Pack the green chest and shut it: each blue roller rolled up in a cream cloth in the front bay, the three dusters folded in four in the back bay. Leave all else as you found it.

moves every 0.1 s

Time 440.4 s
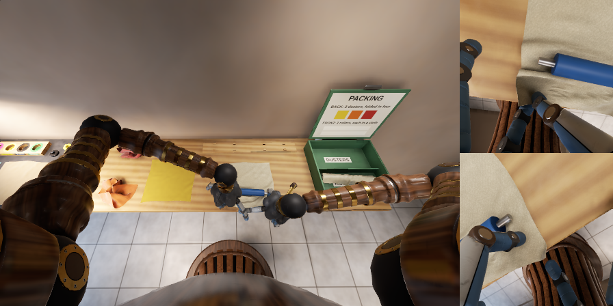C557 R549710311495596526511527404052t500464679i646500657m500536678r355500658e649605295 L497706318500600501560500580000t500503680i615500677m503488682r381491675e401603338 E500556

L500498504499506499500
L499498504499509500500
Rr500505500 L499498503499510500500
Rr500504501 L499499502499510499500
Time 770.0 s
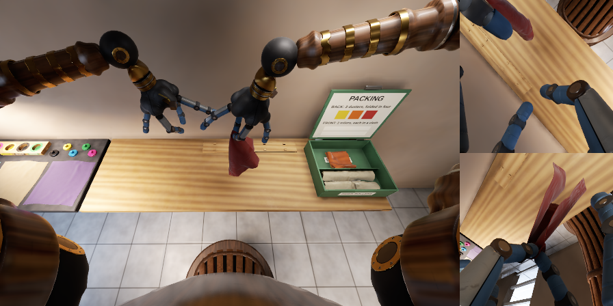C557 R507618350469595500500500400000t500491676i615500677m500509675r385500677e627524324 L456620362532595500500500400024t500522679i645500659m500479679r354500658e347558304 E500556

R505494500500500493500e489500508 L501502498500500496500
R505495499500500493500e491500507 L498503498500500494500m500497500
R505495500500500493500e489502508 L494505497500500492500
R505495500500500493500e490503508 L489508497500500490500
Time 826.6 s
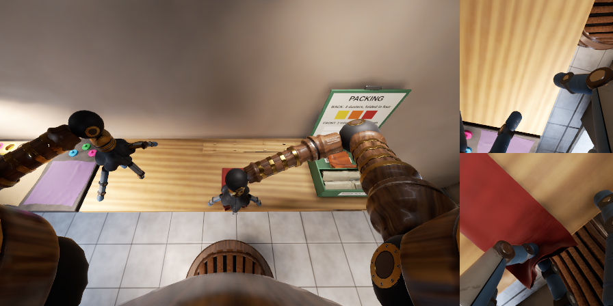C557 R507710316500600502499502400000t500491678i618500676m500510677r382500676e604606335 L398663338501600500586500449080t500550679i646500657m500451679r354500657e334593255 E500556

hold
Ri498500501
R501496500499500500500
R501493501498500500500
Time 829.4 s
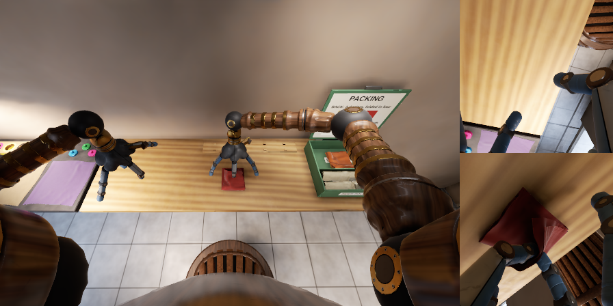C557 R507700353500590457499457410000t500491678i615500677m500510677r384500677e596599341 L398663337501600500586500449080t500550679i646500657m500451679r354500657e334593254 E500556

R500508511497500500500
R500509510497500500500
R501508509498500500500
R501507507498500500500
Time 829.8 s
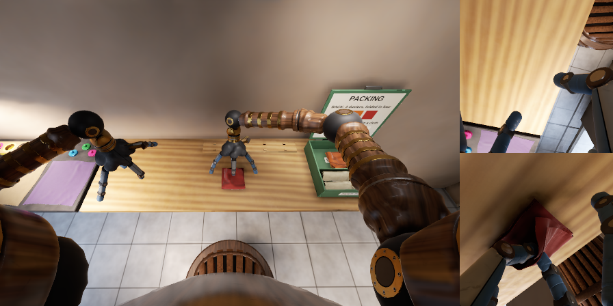C557 R506704357500588452499452412000t500491678i615500677m500510677r384500677e591602342 L398663337501600500586500449080t500550679i646500657m500451679r354500657e334593254 E500556

R501506505498500500500
R501505503498500500500
R501502501
R501500500
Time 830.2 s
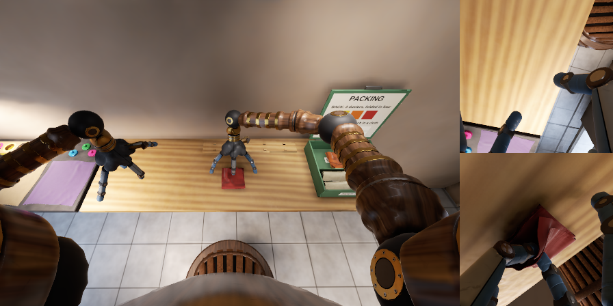C557 R507706359500587450499450413000t500491678i615500677m500510677r384500677e588604342 L398663337501600500586500449080t500550679i646500657m500451679r354500657e334593254 E500556

hold
hold
R501500499504500500500m500473482
R501500500508500500500t500513491i508500496m500480487r492500496
R501499501509500500500t500503497i517500491m500494496r481500489
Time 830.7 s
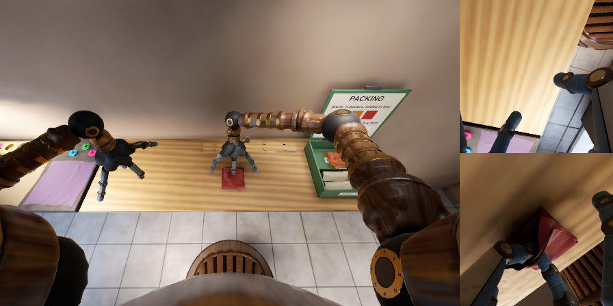C557 R507706359500590457499457410000t500490678i619500676m500510677r381500675e590602342 L398663337501600500586500449080t500550679i646500657m500451679r354500657e334593254 E500556

R501500501509500501500t500496501i523500486m500504501r477500486
R501500501509500501500t500493501i520500486m500508502r481500487
R501500502509500500500i515500488r487500490
R500500502508500500500t500493500i509500492m500508501r491500493
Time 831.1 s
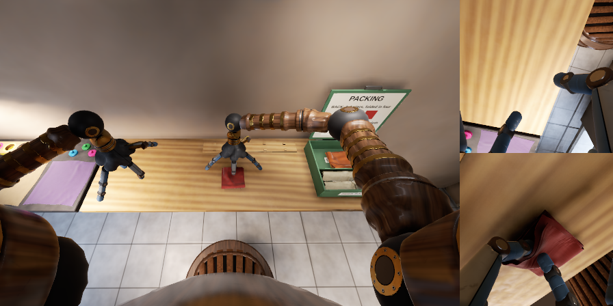C557 R507707361500595469499469405013t500484679i642500660m500516679r358500661e594599342 L398663337501600500586500449080t500550679i646500657m500451679r354500657e334593254 E500556

R500501502507500500500t500498500i505500496m500503500
R501501503507500500500t500496500m500504500
R501501504507500501500
R502501504506500500500t500495500m500505500
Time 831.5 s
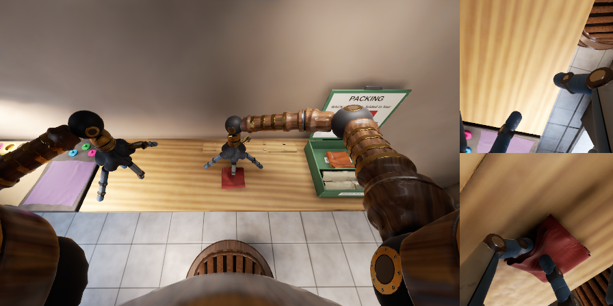C557 R507708363500598479499479402021t500479679i646500657m500520679r354500657e596598342 L398663337501600500586500449080t500550679i646500657m500451679r354500657e334593254 E500556

R501501504506500500500t500498500m500503500
R500500505506500500500t500496500m500505500
R501500505506500500500m500503500
R501500506506500500500t500496500m500504500
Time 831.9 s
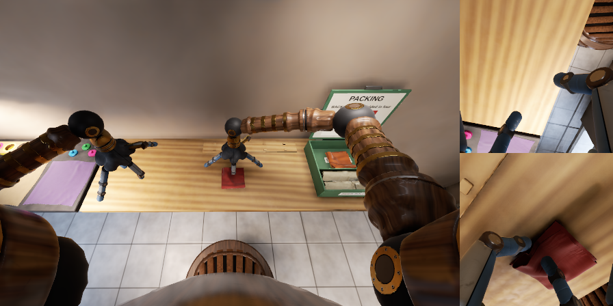C557 R507708366500599488499488401030t500475679i646500657m500525679r354500657e596596342 L398663337501600500586500449080t500550679i646500657m500451679r354500657e334593254 E500556

R501499508506500500500
R501499510506500500500t500497500m500504500
R501499510505500500500t500497500
R501499511505500501500t500497500m500503500
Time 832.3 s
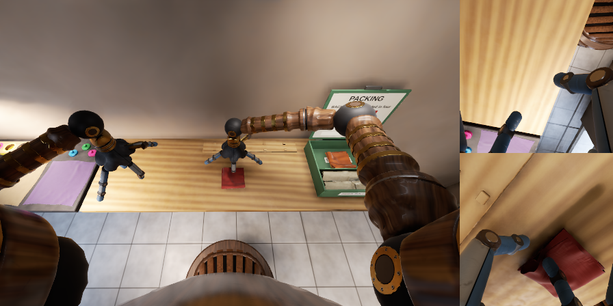C557 R507708371501600495499495400038t500471679i646500657m500528679r354500657e596595342 L398663337501600500586500449080t500550679i646500657m500451679r354500657e334593254 E500556

R501498511506500501500t500497500m500503500
R501498509506500500500t500497500m500503500
R500498508505500500500t500497500m500503500
R500497507t500496500m500504500
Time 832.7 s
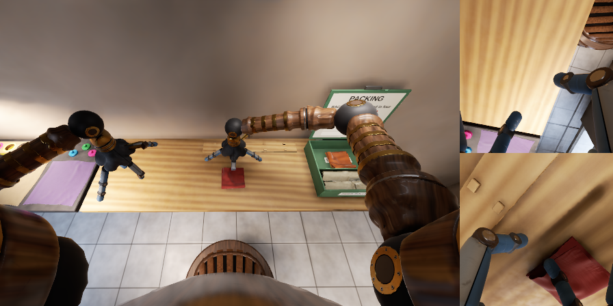C557 R506708376500600503499503400044t500468679i646500657m500532679r354500657e597594343 L398663337501600500586500449080t500550679i646500657m500451679r354500657e334593254 E500556

R501495506
R501492505t500496500m500505500
R501490504499500500500
R501490502t500495500m500505500
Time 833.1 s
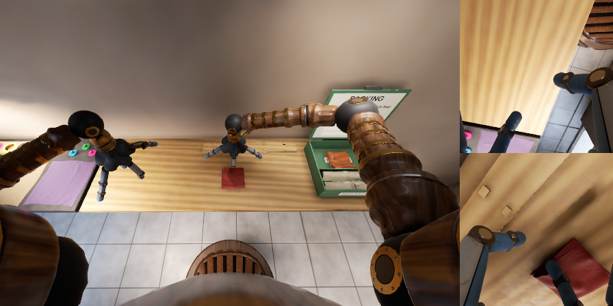C557 R507704379500600502499502400054t500463679i646500657m500536678r354500657e596592343 L398663337501600500586500449080t500550679i646500657m500451679r354500657e334593254 E500556

R501491501
hold
R501498500
hold
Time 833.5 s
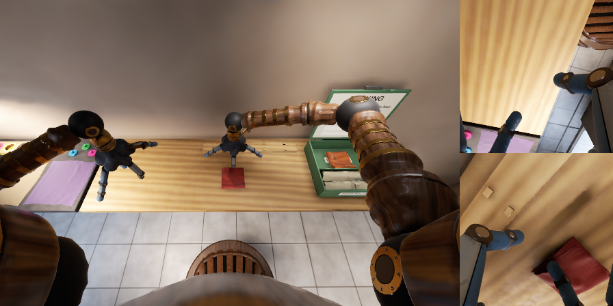C557 R507703379500600502499502400060t500460679i646500657m500539679r354500657e597591344 L398663337501600500586500449080t500550679i646500657m500451679r354500657e334593254 E500556

hold
R501499488
R501499476499500500500m500501500
R501500469
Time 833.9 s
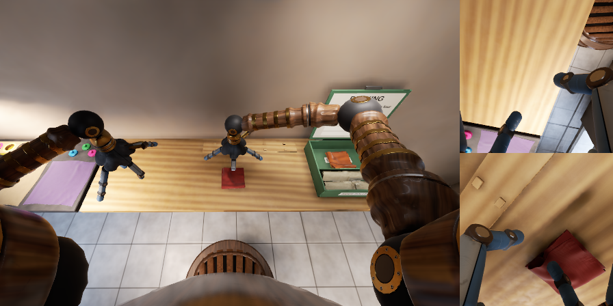C557 R506703372500600501499501400060t500460679i646500657m500540679r354500657e598591343 L398663337501600500586500449080t500550679i646500657m500451679r354500657e334593254 E500556

R502500467
R501500468499500500500
R501501471
R501503475
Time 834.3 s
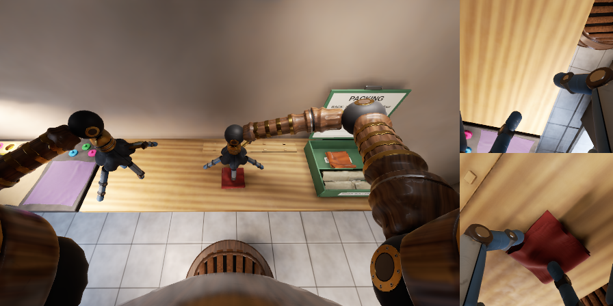C557 R507703359500600501499501400061t500460679i646500657m500540679r354500657e601592342 L398663337501600500586500449080t500550679i646500657m500451679r354500657e334593254 E500556

R501505480
R501506485
R501507489
R501507494
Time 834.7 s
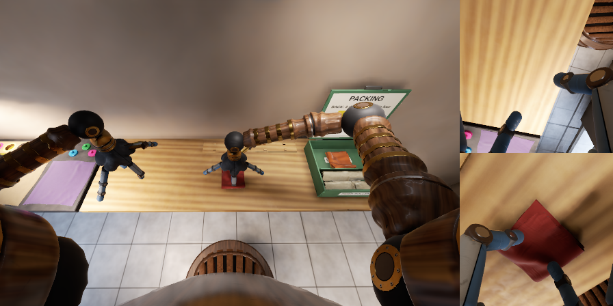C557 R507706354500600500499500400061t500460679i646500657m500540679r354500657e602594341 L398663337501600500586500449080t500550679i646500657m500451679r354500657e334593255 E500556

R501507498
R500507499
R500506499
R501505499
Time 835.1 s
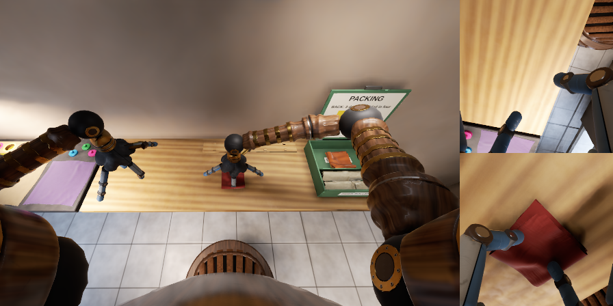C557 R506709354500600500499500400061t500460679i646500657m500540679r354500657e601596340 L398663337501600500586500449080t500550679i646500657m500451679r354500657e334593254 E500556

R501503499
hold
Rt500499500
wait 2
R501500494
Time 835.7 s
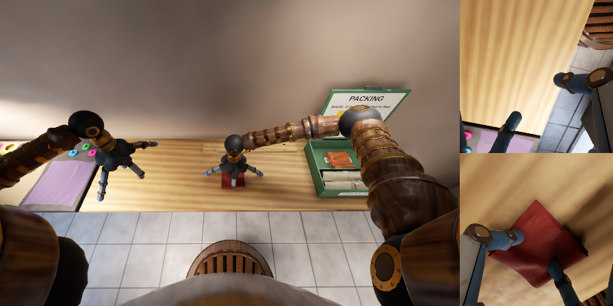C557 R506710354500600500499500400061t500460678i646500657m500540679r354500657e601597340 L398663337501600500586500449080t500550679i646500657m500451679r354500657e334593255 E500556

R502500489t500499501
R502500485
R501500482
R501501479
